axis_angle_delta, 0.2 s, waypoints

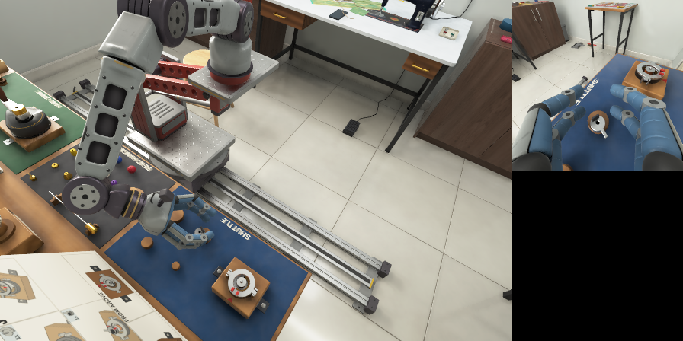R 663 -560 844, 72 49 -49, 56 -83 -1, 38, tips 18 -27 147, 18 27 147, -18 27 147, -18 -27 147. Camera 886 -767 1426, -30 56 -77, 82 56 9

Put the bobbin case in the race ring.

position: 0.2 0.1 0.9; rotation: -0.25 0.49 -0.84 13.7; gripper: 3.8; thumb: 0.0 0.0 0.0; index: 0.0 0.0 0.0; middle: 0.0 0.0 0.0; ring: 0.0 0.1 -0.1
